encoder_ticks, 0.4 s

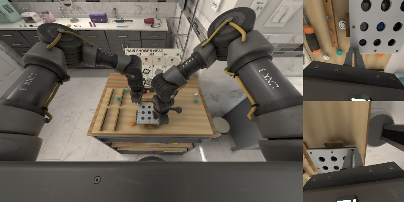R joints 104 -2 -125 119 -53 -4 -76, 376 -51 89, 0 -1 -100, -98 -20 0, 8. L joints 98 7 -120 95 -60 5 74, 507 80 89, 0 0 -100, -97 23 0, 8. Torso joints 822. Base. Head 0 54. Camera 122 0 648, 58 0 -81, 0 -100 0
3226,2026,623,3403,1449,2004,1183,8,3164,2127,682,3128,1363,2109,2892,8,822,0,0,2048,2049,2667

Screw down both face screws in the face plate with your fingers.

3197,2049,667,3402,1397,2000,1803,5,3216,2093,590,3138,1458,2152,2309,5,821,0,0,2048,2049,2667
